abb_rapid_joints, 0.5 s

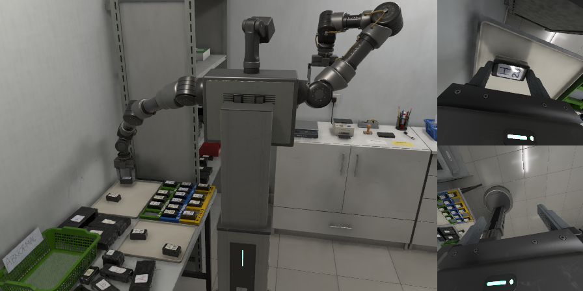R joints -17 136 55 132 -73 50 170, 340 -306 1388, 0 0 -100, 0 -100 0, 110. L joints 47 60 -98 37 -42 20 -98, 356 717 807, 0 0 -100, 7 -100 0, 71. Torso joints 906. Base. Camera -1336 -99 1729, 91 15 -37, 16 -99 -1
T_ROB_R: MoveAbsJ [-16.6,136.5,55.0,132.1,-73.1,50.2,169.9], vmax, fine, tool0;
T_ROB_R: g_MoveTo 110.0;
T_ROB_L: MoveAbsJ [46.7,59.5,-98.4,36.7,-42.3,20.1,-98.3], vmax, fine, tool0;
T_ROB_L: g_MoveTo 71.3;
Set_torso [905.8];
Set_base [0.0,0.0,0.0];

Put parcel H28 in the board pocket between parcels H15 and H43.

T_ROB_R: MoveAbsJ [-16.7,136.6,55.0,132.0,-73.1,50.2,169.9], vmax, fine, tool0;
T_ROB_L: MoveAbsJ [44.6,76.0,-91.7,79.7,-43.1,-2.3,-84.3], vmax, fine, tool0;
T_ROB_L: g_MoveTo 68.3;
